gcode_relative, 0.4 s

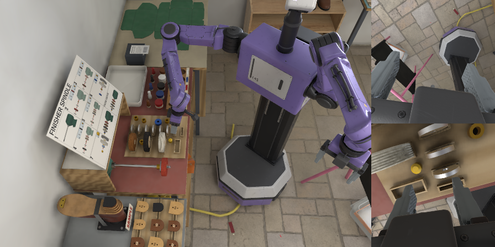R 457 -267 91, 13 -11 -99, -85 -52 -5, 55. L 423 413 492, 0 0 -100, 0 -100 0, 94. Camera 1018 396 1347, -40 -42 -82, -69 73 -4

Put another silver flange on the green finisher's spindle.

T1 G91 G1 X-10.3 Y-6.5 Z-4.4 A-2.1 B0.5 C4.9 S54.5
